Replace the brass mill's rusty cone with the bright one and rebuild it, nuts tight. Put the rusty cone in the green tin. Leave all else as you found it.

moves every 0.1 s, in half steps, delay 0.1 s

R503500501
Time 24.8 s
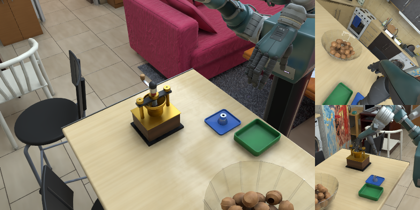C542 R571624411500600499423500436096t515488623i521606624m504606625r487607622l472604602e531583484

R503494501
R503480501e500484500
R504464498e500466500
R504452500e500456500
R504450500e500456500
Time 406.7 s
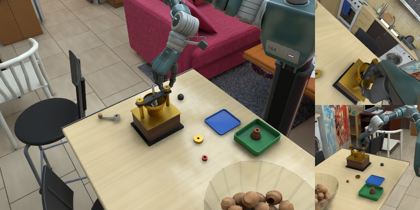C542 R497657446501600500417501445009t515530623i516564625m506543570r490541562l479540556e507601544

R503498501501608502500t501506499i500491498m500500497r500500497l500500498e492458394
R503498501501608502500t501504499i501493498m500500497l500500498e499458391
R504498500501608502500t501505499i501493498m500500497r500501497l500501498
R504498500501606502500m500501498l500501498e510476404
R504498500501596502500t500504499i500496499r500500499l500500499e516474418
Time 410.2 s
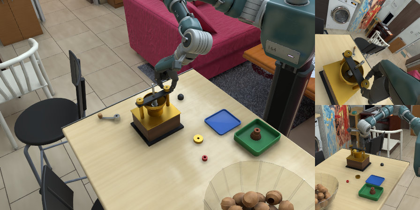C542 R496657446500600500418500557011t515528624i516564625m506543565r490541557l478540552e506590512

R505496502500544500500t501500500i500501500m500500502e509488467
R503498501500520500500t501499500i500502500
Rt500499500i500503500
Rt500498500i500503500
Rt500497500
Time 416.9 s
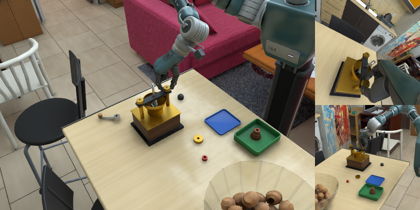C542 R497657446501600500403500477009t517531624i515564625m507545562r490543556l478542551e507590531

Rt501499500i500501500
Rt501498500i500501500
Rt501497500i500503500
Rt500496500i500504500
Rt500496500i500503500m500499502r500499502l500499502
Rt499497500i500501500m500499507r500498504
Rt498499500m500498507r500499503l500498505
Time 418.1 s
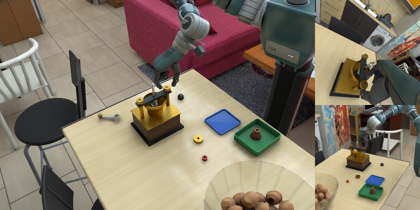C542 R497654445500600499402500478021t515522624i515572625m507543571r490541564l478540556e508589531

R551516447491524500500l500500502e499484419
R559534441488530499500e500490402
R559546441487532499500e500502397
R556556444486534502500l500500501e502516396
R551562449486536502500e506526395
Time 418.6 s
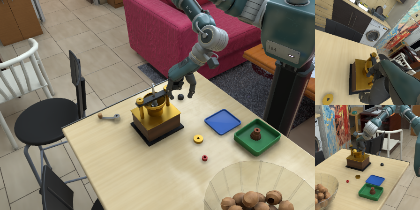C542 R510659431500600491400500499029t515516624i515577625m506543574r490541565l478539559e508586510

R548570455486536502500e508536400
R543576459486534502500e510546406
R534576469488530503500
R525572478491526504500
R515560489493518503500
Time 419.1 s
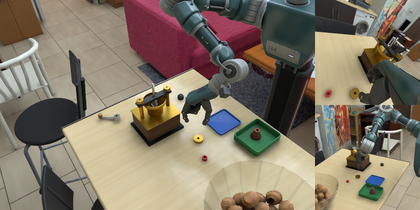C542 R520677420494598480405500530029t515516624i515577625m506543574r490541565l478539559e510595484

R508546494
R504528498498502501500
R504516500
R503506501
hold
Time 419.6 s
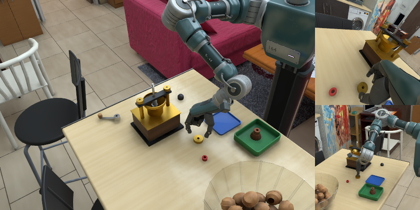C542 R522688418490597478408500538029t515516624i515577625m506543574r490541565l478539559e511604478

hold
R504502498
R504512500e503504492
R507522501
R506528499
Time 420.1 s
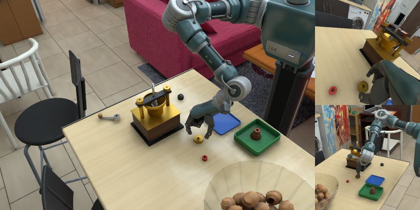C542 R522691418491597478408500538029t515516624i515577625m506543574r490541565l478539559e511604477

R504528498e495532498
R502520499e491536504
R503510501e492528506
hold
hold
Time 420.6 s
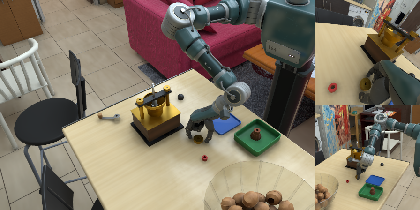C542 R523696418491597478408500538029t515516624i515577625m506543574r490541565l478539559e510611477

hold
Rt499505500i500495500
Rt499511500i500490500
Rt499502500i500497500
Rt500505499i500496499m500500499r500500499l501500499
Rt500510498i501491498m500500497r500500497l501500497
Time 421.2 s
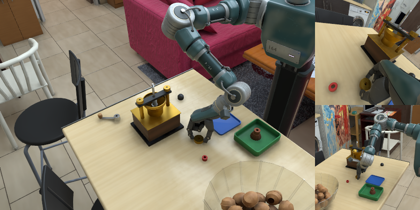C542 R523696418491597478408500538021t515522624i515571625m506543574r490541565l478539559e510611477

Rt501512498i501489498
Rm501500497r500500497l501500497
Rm501500497r500500497l500500498
Rt501511498i501491498m500500497l500500498
Rm500500497r500500497l500500498
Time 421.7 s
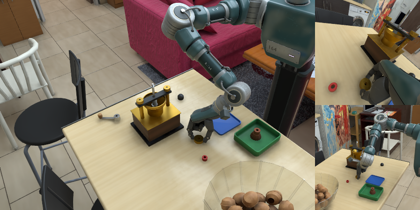C542 R523696418491597478408500538017t515524624i515569625m507543569r490540561l479539555e510611477

Rm500500497l500501498
Ri501490498m500500497r500501497l500501498
hold
R503494501m500501498l500501498
R503480501r499501499
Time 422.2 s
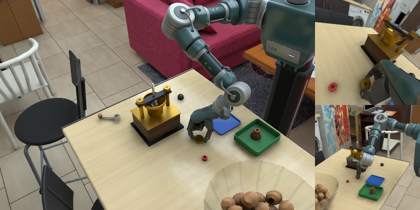C542 R523696418491597478408500538017t515524624i515569625m506543565r491541557l479541552e510611477

R500456500500500500500t500509498i501492498m500501498r499501499
R496432502t500505499i501495499m500501499r499501499
R490414507500496500500i501496499m500500501r500501501l500500501e496446535
R480402513500494500500t501506499i501494499r500500501e494438551
R471398518500492500500t501507499i501493499e495440562
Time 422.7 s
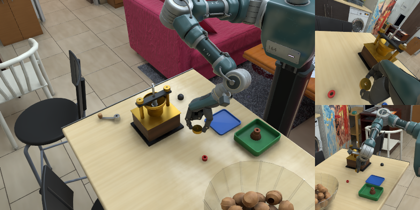C542 R521680419491597477407500536018t515524624i515569625m507544564r490542557l478541552e509603482

R463400521500492500500t501509499i501492499r500500499e492448571
R456404524500492500500t501510498i501491498m500501499r500501499l500500499e494456575
R451408528500492500500t501511498i501489498e496462579
R447412533500492500500r500501499
R441416535501492502500t501512497i501488497m500500499
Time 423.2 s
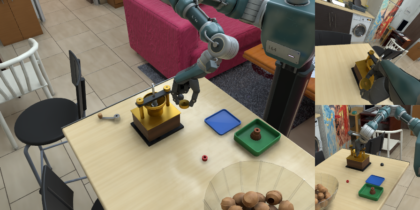C542 R509655425493597476404501529018t515525624i515569625m507545563r490543557l478541551e508590501

R435424536501492502500
R433432536500492500500
R436444537500494500500e504496564
R443460534
R457480526501498502500
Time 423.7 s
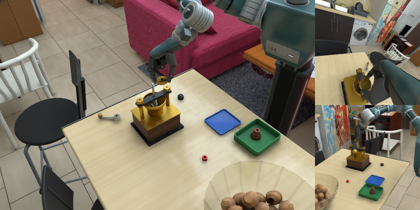C542 R491637435495597476403500523018t515525624i515569625m507545563r490543556l478541551e508587521

R472500515
R486512508
R497512503
R503506501
hold
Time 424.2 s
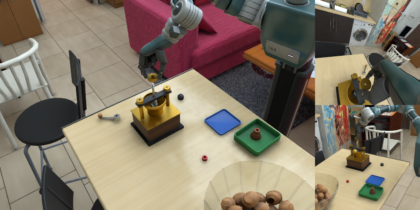C542 R485638438494597477403500522018t515525624i515569625m507545563r490543556l478541551e507589527

hold
hold
R502502499
R502504499
R502506499
R502508499
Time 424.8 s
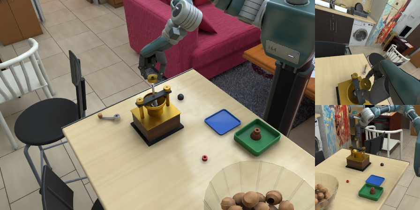C542 R485639438494597477403500522018t515525624i515569625m507545563r490543556l478541551e507589526

R502508499
R502508499
R501508502
R501508502
R502508499
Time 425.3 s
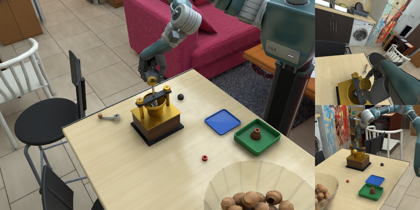C542 R485641438494597477403500522018t515525624i515569625m507545563r490543556l478541551e507590526

R504510498
R504510500
R503510501
R503506501
hold
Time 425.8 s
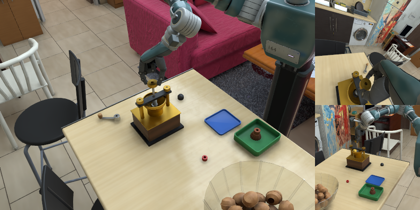C542 R485644438494597477403500522018t515525624i515569625m507545563r490543556l478541551e506591526

hold
R504512498
R504526498e497506497
R502542499e495512498
R503546501e494518496
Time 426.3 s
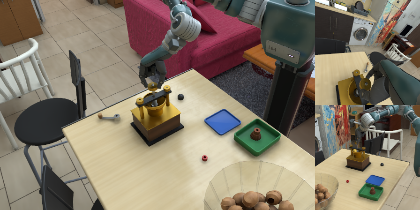C542 R485648438494597476403500522018t515524624i515569625m507545563r490543556l478541551e506592526

R503542501e494518496
R504530500
R504518500t503512498
R504510498t502509498i501492498
R502504499t500503500i500497500
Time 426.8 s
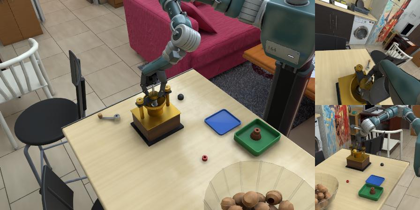C542 R485657438494597477403500522018t515524624i515568625m507545563r490543556l478541551e504596525

Rt499500500i500501500
Rt499499500i500501500
Rt499498500i500502500
Rt500498500i500502500
Rt500494500i500506500m500499502r500499501l500499501
R504498500i500506500m500499506r500500503l501499504
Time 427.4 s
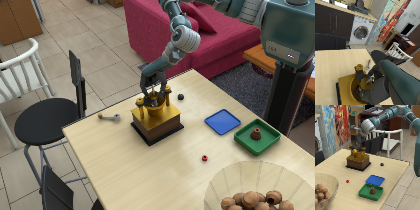C542 R484658438495597477403500522022t514521625i515571625m507545563r490543556l478541551e504596525

Rm500498507r500499504l501499503
Rm500499507r500499503l501499506
Rm500500505r500497504
Rm500501504r500498504l500499504
Rr500498503l500500502
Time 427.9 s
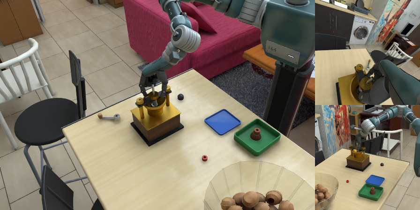C542 R485658438494597477403500522029t514516624i515577625m507543572r490541561l479539557e504596525

Rr500500502
Rr500500502
R502496499
R502484499
R504468500
R504448500
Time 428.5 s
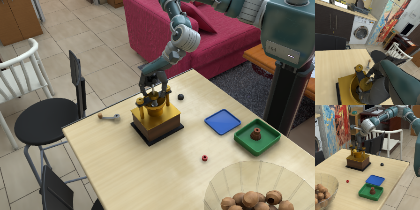C542 R484656438494597477403500522030t514516624i515577625m507544574r490540566l478539559e504596525

R504434498t500503500i500497500
R506436495t500505500i500495500e509474500
R515446489t500505500i500495500e509472491
R531468471t500505500i500495500e507476471
R549490452t500501500i500499500e504482446
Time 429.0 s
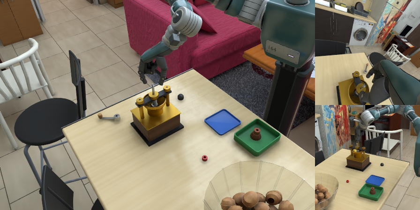C542 R486642437494597476403500522023t515520625i515573625m507544574r490540566l478539559e507590525

R565514434500498500500t501505499i501495499m500500499e502488427
R574530425t500502500i500498500m500500501e503494413
R576542425500498500500t500503500i500497500m499500500e506504405
R573550428500498500500t500506499i500494499m500500498r500501498l501500498e509510406
R570558431500496500500t501500500i499500500m500500501r500500501l501500500e512518409
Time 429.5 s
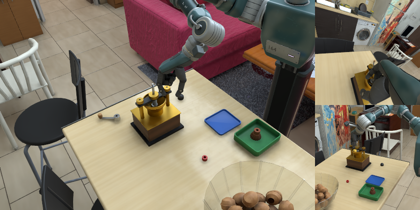C542 R501646421495597477402500521017t515525624i515569625m506544574r490540566l478539559e508587505

R567564435t500498500i500502500m500500501r500500501e515526410
R563572439e515534412
R560578443498498501500e517542416
R552586450e519548424
R545590458500498500500e518552433
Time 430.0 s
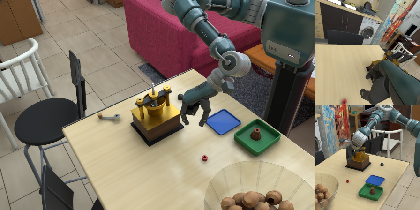C542 R518664404495597476402500519017t515524624i515569625m506544574r490540566l479539559e512594481

R533584470500498500500e514552448
R524576480e506560464
R513560490e495564485
R506544495500498500500
R503526501
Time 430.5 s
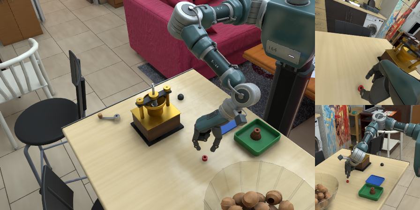C542 R525685396495597477402500518017t515524624i515569625m506544574r490540566l479539559e515609469

R503512501
R503504501
hold
hold
hold
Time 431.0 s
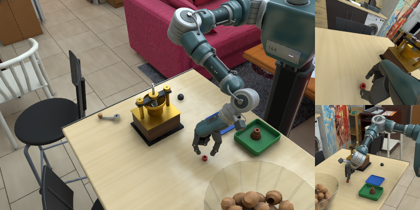C542 R525689396496597477402500517017t515524624i515569625m506544574r490540566l479539559e515612469

R502510499
R500522500e497528499
R503530501e495538502
R503528501e494538505
R503518501
R503510501
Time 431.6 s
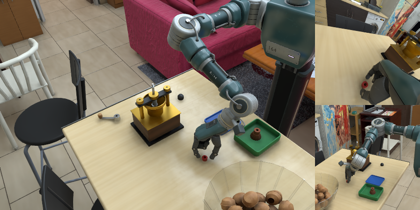C542 R525694396496597477402500517017t515524624i515569625m506544574r490540566l479539559e514618469

hold
hold
Rt500502500i500499500
Rt500508500i500493500
Rt500511500i500490500
Rt500508500
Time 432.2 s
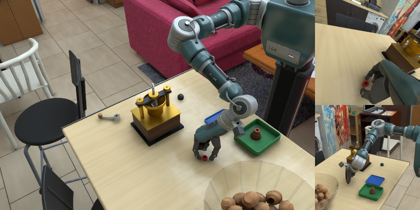C542 R525696396496597476402500517012t515528624i515565625m506544574r490540566l479539559e514619469

Rt500504499i500497499m500500499r500500499
Rt500508497i501494497m500500497r500500497l500500497
Ri501494498
Rt500508498i501493498m500500497r500500497
Rt500506499i501494499m500500497r500500497l501501498
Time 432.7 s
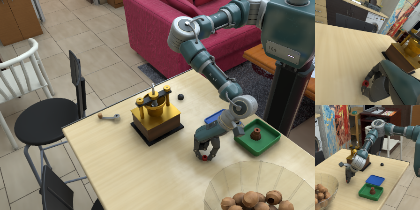C542 R525696396496597477402500517005t516533624i515562625m506544572r490540563l479539557e514619469

Rt500503499i501497499m500500497r500500497l501501498
Ri500497499m500500497r500501498l500500498
R502498499t499502499l500500499
R502486499
R503468501
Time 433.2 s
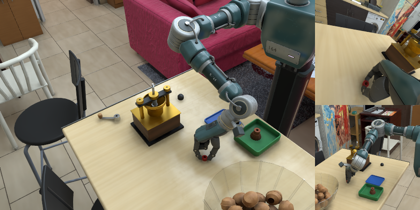C542 R525695396496597477402500517006t515532624i515562625m506544568r490540560l479540554e514619469

R498444505500496500500
R493424510500490500500
R483410516500482500500e480438548
R475404527500476500500t501503500m500500501
R465402535500472500500
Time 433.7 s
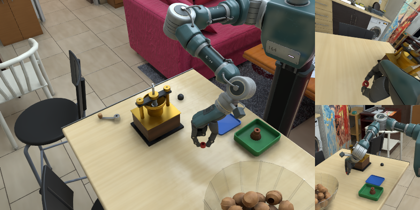C542 R523678399498597476400500508007t515532624i515562625m506544567r490541560l479540554e511610475

R461408541500470500500
R455412546500470500500e477460605
R451418552500470500500e482468611
R448422556500470500500e487478613
R445428558502470499500e491492613
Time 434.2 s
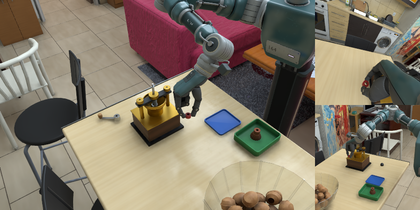C542 R511654411504597476402500481007t516532624i515562625m506544568r490541560l479540554e505598501

R441432559500470500500e499500610
R440438562500470500500e503508606
R438446567500470500500e507514600
R437454565500472500500e510518585
R444468560500478500500e510520572
